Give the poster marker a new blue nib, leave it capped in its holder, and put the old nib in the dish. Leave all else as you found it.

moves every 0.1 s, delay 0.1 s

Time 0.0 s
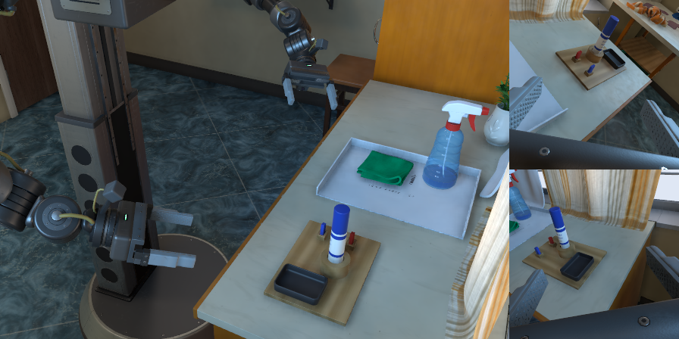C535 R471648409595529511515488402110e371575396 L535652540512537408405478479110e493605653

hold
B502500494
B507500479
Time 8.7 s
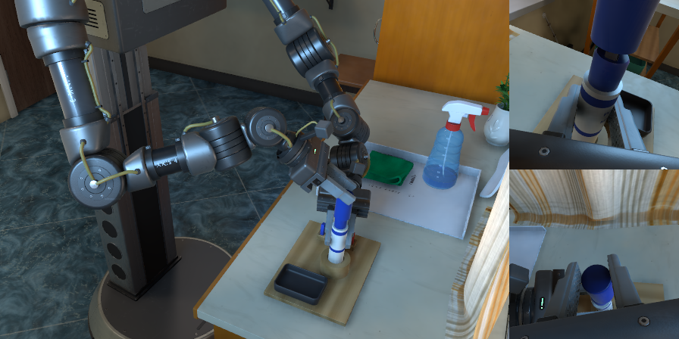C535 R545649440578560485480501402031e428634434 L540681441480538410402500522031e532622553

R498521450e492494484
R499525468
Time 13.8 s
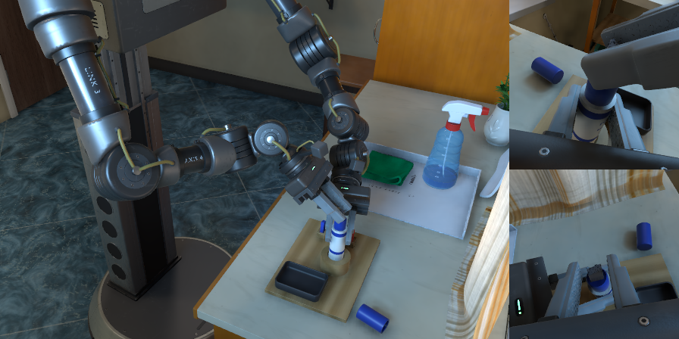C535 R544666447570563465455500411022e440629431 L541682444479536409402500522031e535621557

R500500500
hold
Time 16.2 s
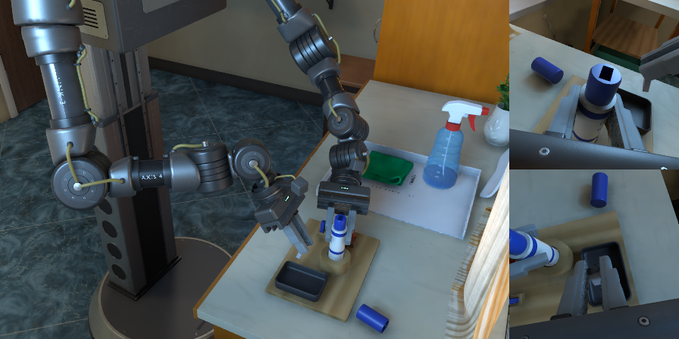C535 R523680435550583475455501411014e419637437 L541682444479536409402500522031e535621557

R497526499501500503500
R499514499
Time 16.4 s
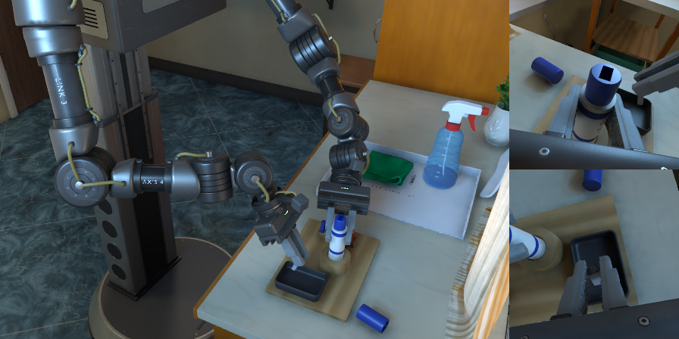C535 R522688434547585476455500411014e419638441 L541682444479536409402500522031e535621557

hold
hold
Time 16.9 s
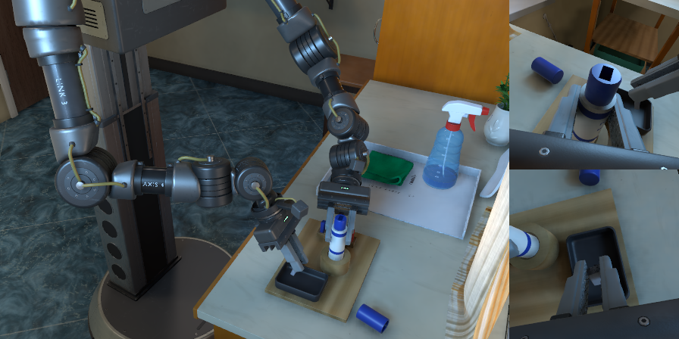C535 R522690434547585477455500411014e419638442 L541682444479536409402500522031e535621557

R500512500
R500512500500500500523
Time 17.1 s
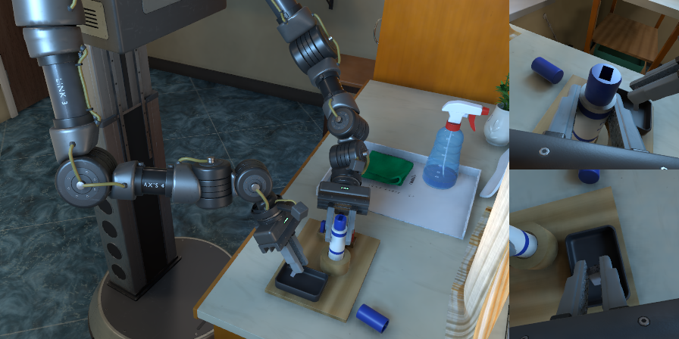C535 R522692434547585477455500411014e419638441 L541682444479536409402500522031e535621557

R500508500
hold
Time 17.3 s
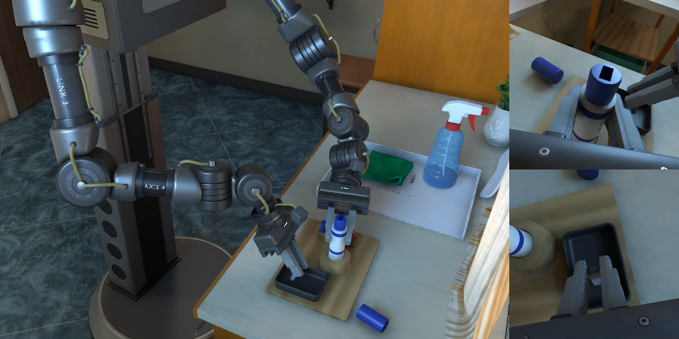C535 R522694434547585477455500411014e419638441 L541682444479536409402500522031e535621557

hold
hold
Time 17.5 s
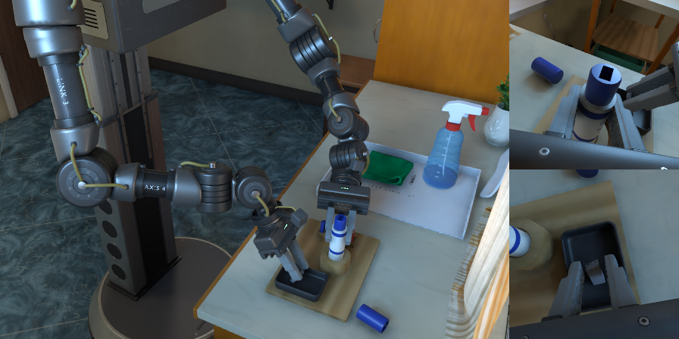C535 R522695434547585477455500411032e419638441 L541682444479536409402500522031e535621557

R500500500
R500499501
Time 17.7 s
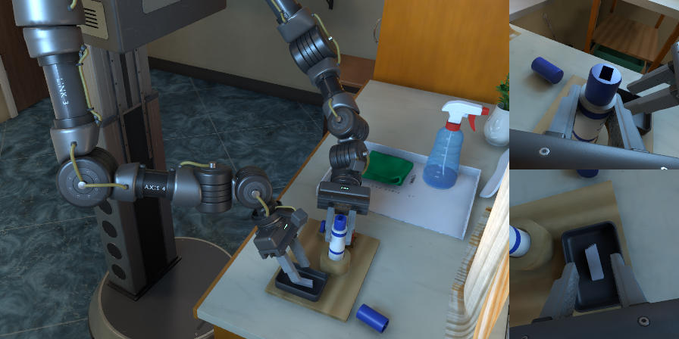C535 R522695434547585477455500411037e419638441 L541682444479536409402500522031e535621557

R499493508499500498500
R500485518497500495500
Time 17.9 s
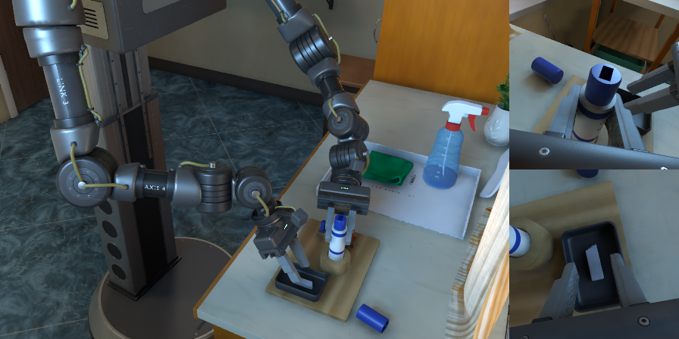C535 R522695434547585477455500411037e419638441 L541682444479536409402500522031e535621557

R503483532495500491500e498497492
R507485545494499487500e509497496
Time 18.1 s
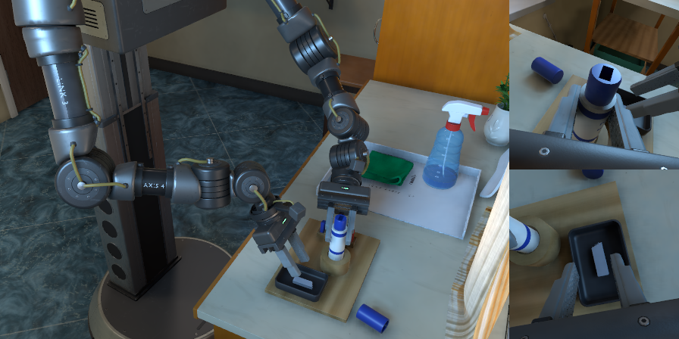C535 R522692437549583475455500411037e418638440 L541682444479536409402500522031e535621557

R510492553494499486500e520499507
R515496555494500487500e528503522
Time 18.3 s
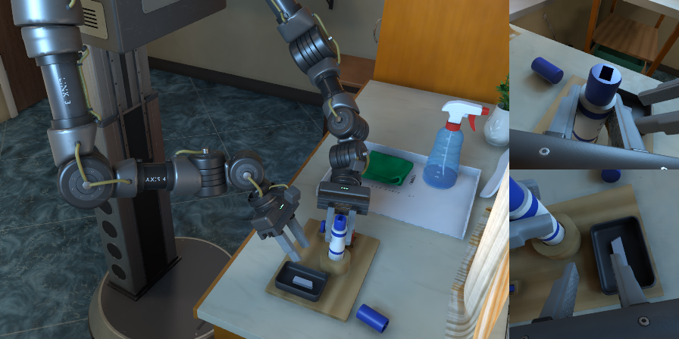C535 R523689446556578472456500410037e420637439 L541682444479536409402500522031e535621557

R518501554494500489500
R520504552495500491500
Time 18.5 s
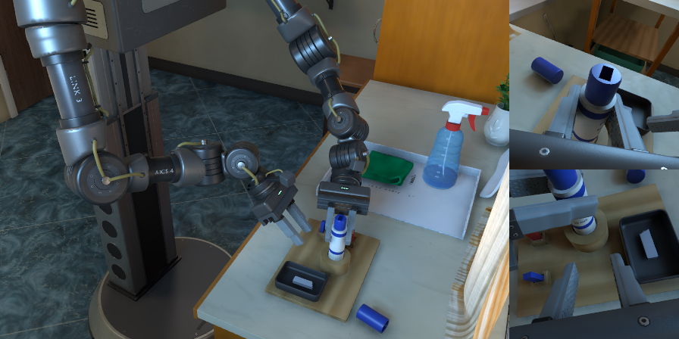C535 R526688457563571470456501410037e425638443 L541682444479536409402500522031e535621557

R518505541496500493500
R513505530498500496500
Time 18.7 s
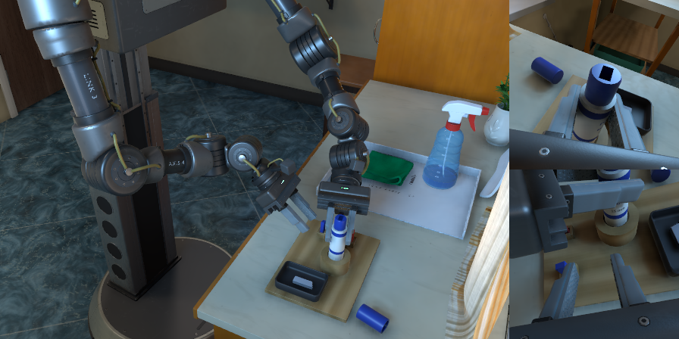C535 R530689468568566467456500410037e431639451 L541682444479536409402500522031e535621557

R507503515
hold
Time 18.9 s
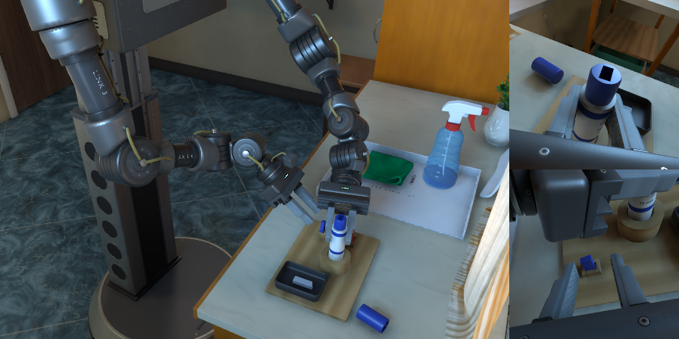C535 R533690474570562466456500410037e435639458 L541682444479536409402500522031e535621557

R500500500
hold
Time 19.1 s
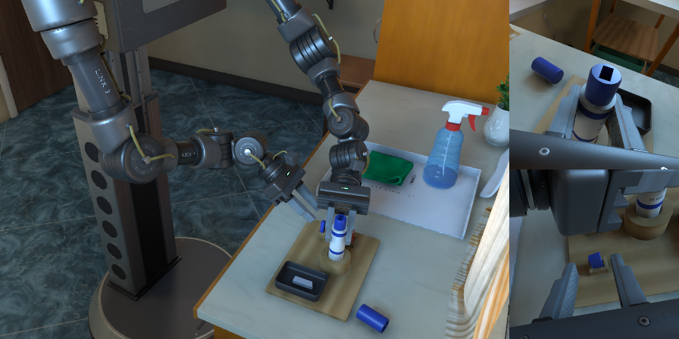C535 R534690476570562466456500410037e435639459 L541682444479536409402500522031e535621557

hold
R506506497
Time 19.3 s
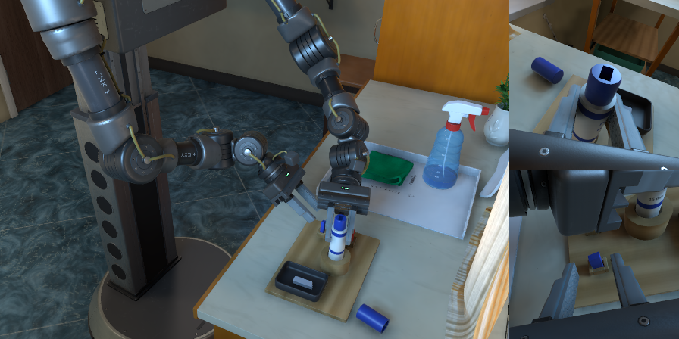C535 R534690476570562466456500410037e435639459 L541682444479536409402500522031e535621557

R512511494500501500500
R515512492
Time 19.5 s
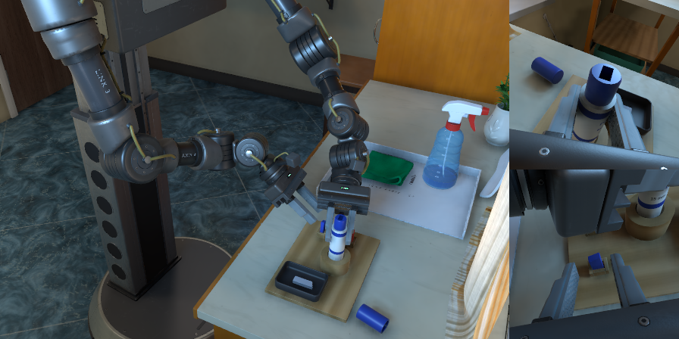C535 R535692475570562466456500410037e436639459 L541682444479536409402500522031e535621557

R514511494
R508507496
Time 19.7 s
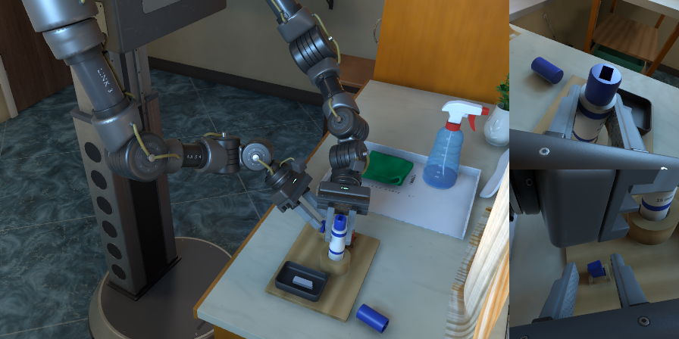C535 R538694474570562465455500411037e438639460 L541682444479536409402500522031e535621557

hold
R500500500
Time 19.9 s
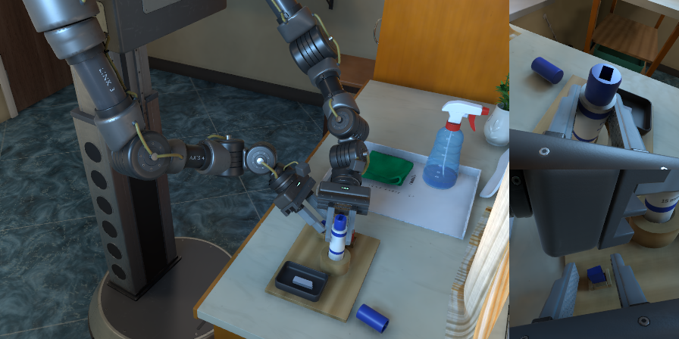C535 R540696473570562465455500410037e439638461 L541682444479536409402500522031e535621557

R500500500500500500463
hold
R500500500
hold
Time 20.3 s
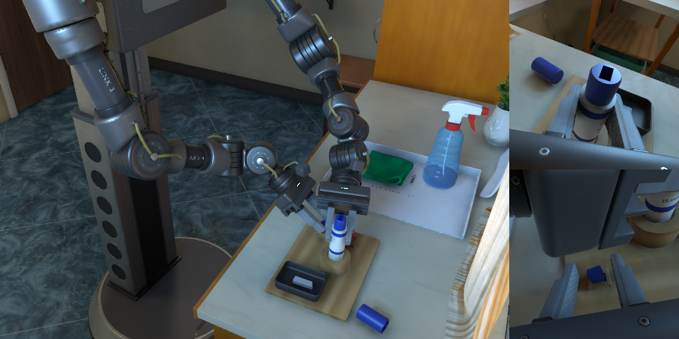C535 R540696473570562465455500410037e439638461 L541682444479536409402500522031e535621557

hold
hold
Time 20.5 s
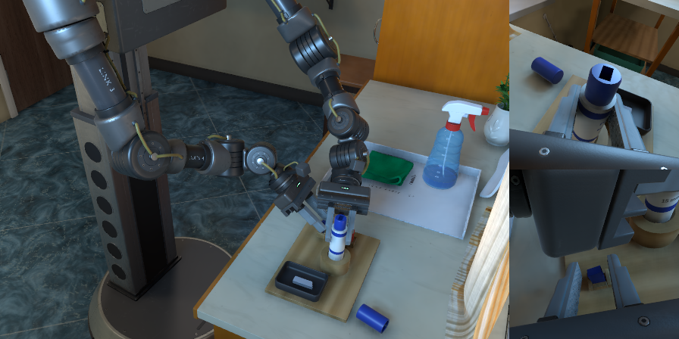C535 R540696473570562465455500410023e439638461 L541682444479536409402500522031e535621557

hold
hold
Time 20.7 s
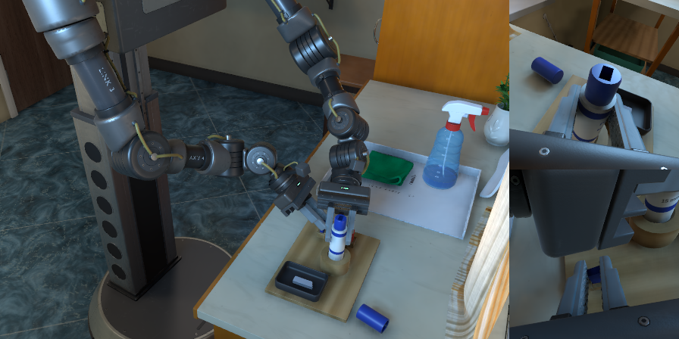C535 R540696473570562465455500410014e439638461 L541682444479536409402500522031e535621557

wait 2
R500491500
R499483499
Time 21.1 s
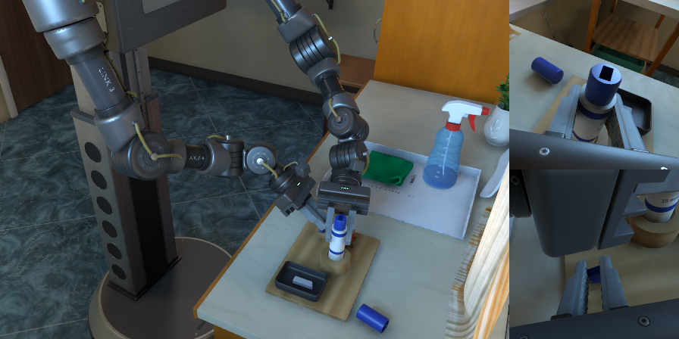C535 R540696473570562465455500410014e439638461 L541682444479536409402500522031e535621557

R495483497
R489488493
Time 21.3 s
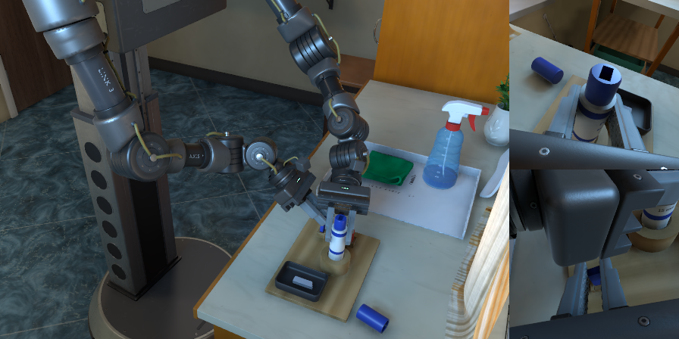C535 R539691473570563465456500410014e439638460 L541682444479536409402500522031e535621557

R476491485
R465491477
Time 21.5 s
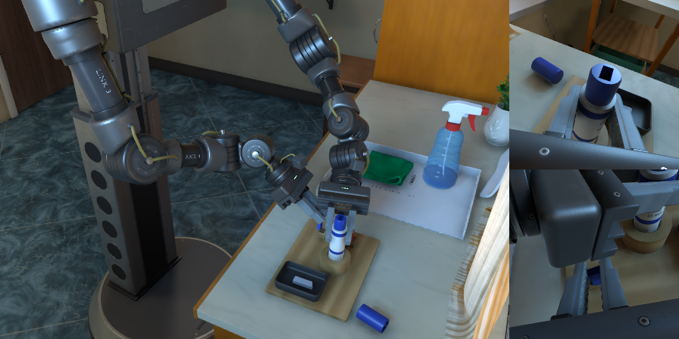C535 R537689471570562465456500410014e437638457 L541682444479536409402500522031e535621557

R465485474
R474477476
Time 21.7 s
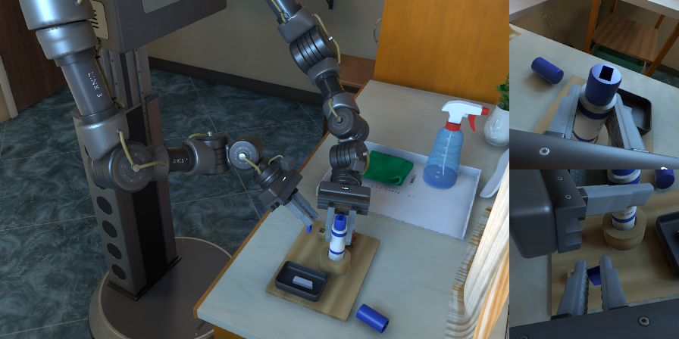C535 R529687466570563465456500410014e432639451 L541682444479536409402500522031e535621557

R490465480e497492473
R504456482e520484469
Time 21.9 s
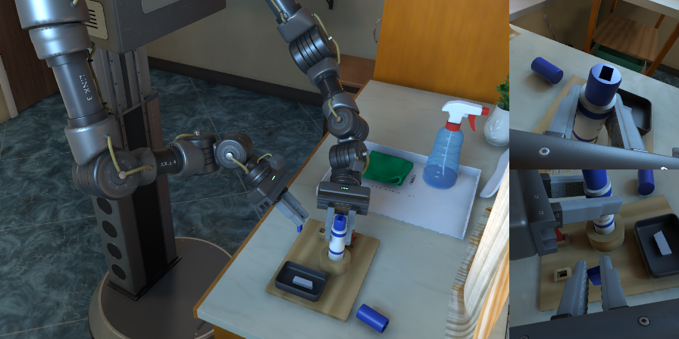C535 R524682461570563466456500410014e427638445 L541682444479536409402500522031e535621557

R514449483e535479469
R521451483500501501500e537478475
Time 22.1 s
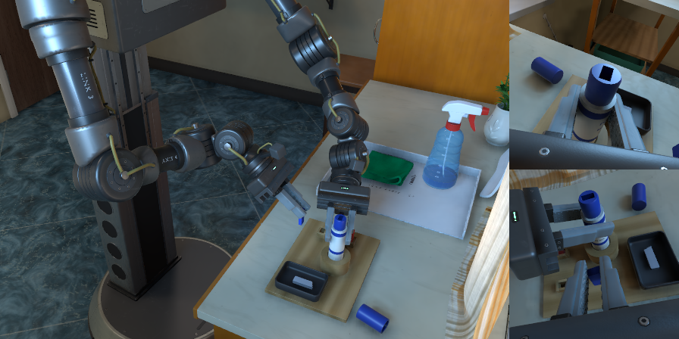C535 R526672458570562465456500410014e430635439 L541682444479536409402500522031e535621557

R530459481e534476476
R538468479e524478476
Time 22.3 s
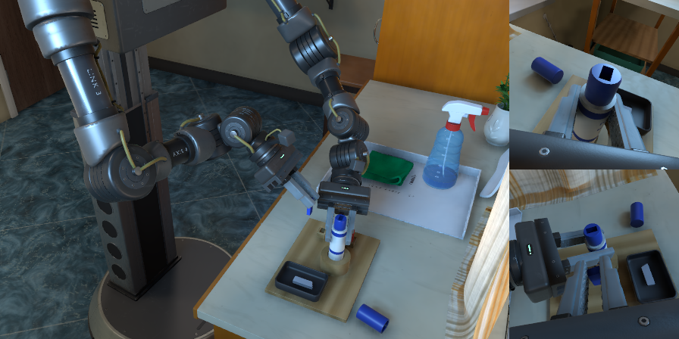C535 R530663455570563465455500411014e437631433 L541682444479536409402500522031e535621557

R535482480e510488484
R526494485e500497494
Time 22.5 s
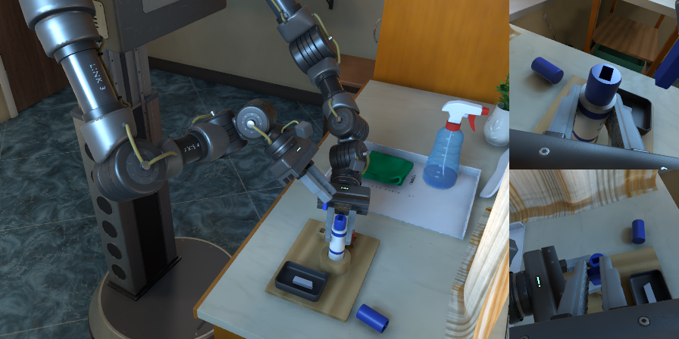C535 R538657450569563464455500411014e443626429 L541682444479536409402500522031e535621557

R514506493e494504503
R507512498
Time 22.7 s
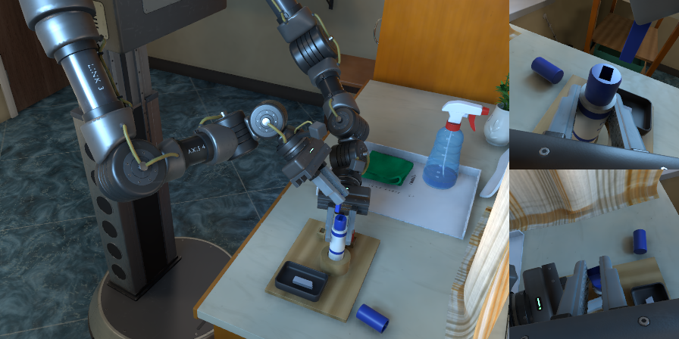C535 R543657447569563464455500411014e443625427 L541682444479536409402500522031e535621557

R502510500
hold
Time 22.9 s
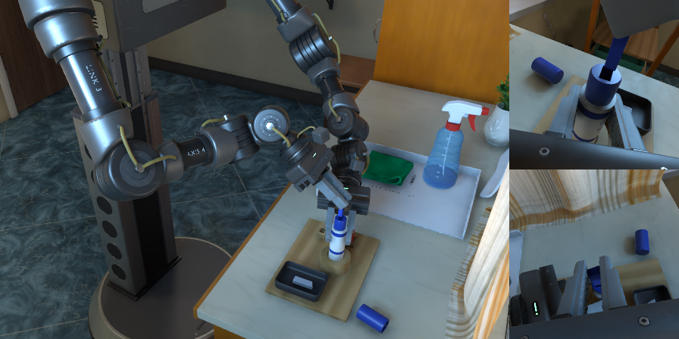C535 R544659447569563465455500411014e442626428 L541682444479536409402500522031e535621557

hold
hold
hold
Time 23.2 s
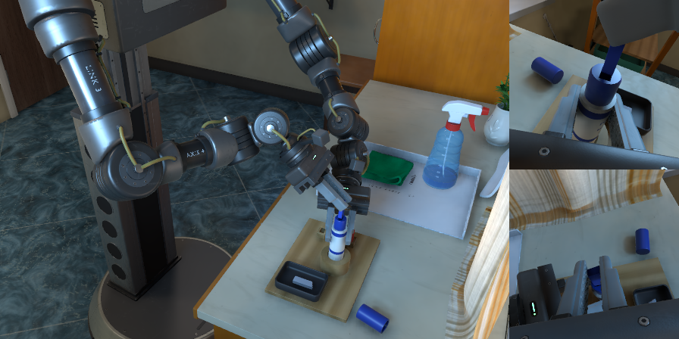C535 R544660447569563465455500411014e442627429 L541682444479536409402500522031e535621557

R500501500500498500500
R500502500500497500500
R500504500500497499500
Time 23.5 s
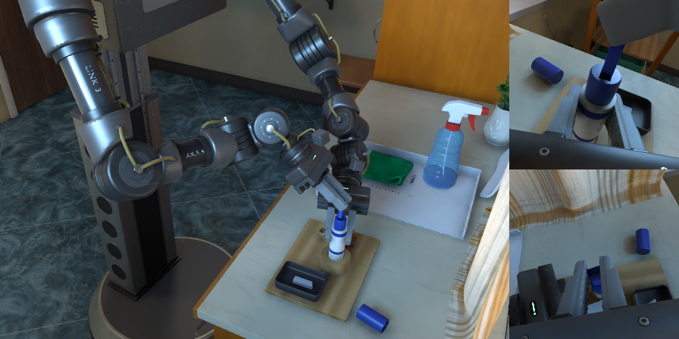C535 R544660447570563465456500410014e441627429 L541682444479536409402500522031e535621557

R500505500
R500506500
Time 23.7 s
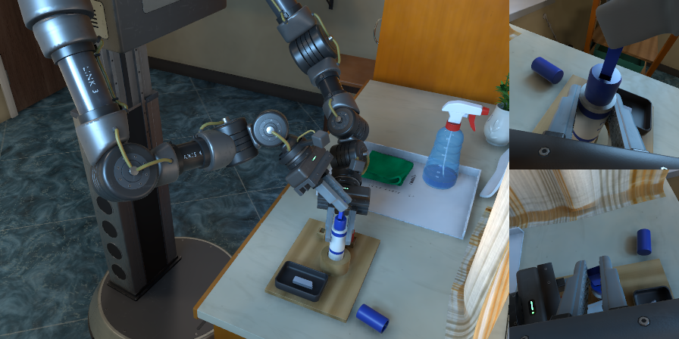C535 R544660447571563467457500409014e440628429 L541682444479536409402500522031e535621557

R500506500
R500507500
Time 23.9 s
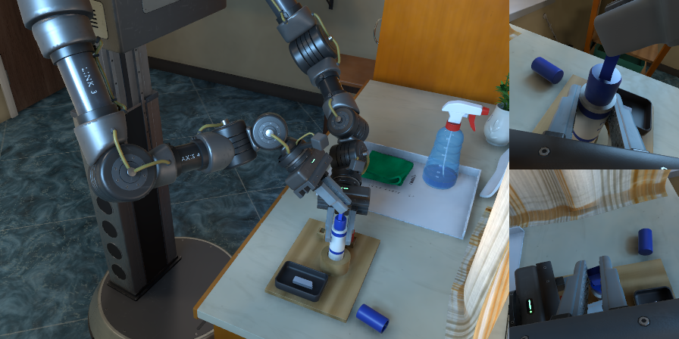C535 R544661447571562467458500409014e439628429 L541682444479536409402500522031e535621557

R500507500
R500508500500500501500
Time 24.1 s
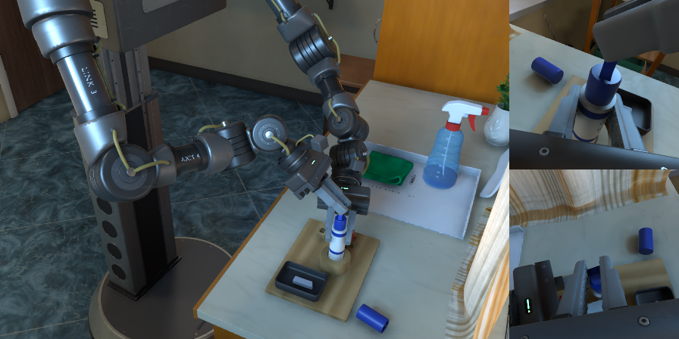C535 R544662447571562467458501409014e439628429 L541682444479536409402500522031e534621557

R500509500
R500509500
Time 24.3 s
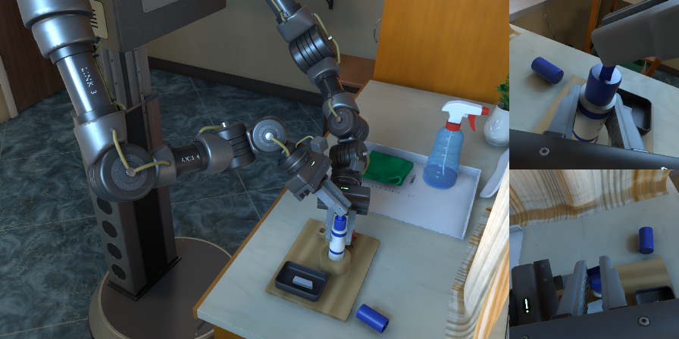C535 R544663447571562467458500409014e439629430 L541682444479536409402500522031e534621557

R500510500
R500510500
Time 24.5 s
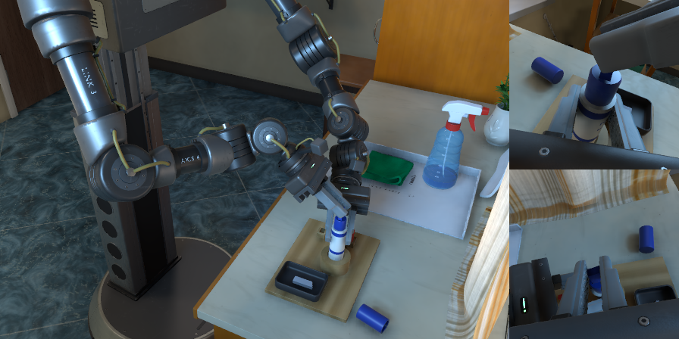C535 R544665447571562467458500409014e438629430 L541682444480536409402500522031e534621557

R499509499
R499509499
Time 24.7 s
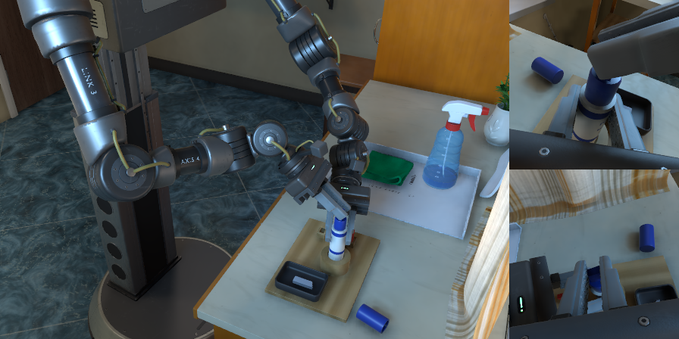C535 R544666447571562467458500409014e438629431 L541682444480536409402500522031e534621557

R499510499
R500500500500500500500
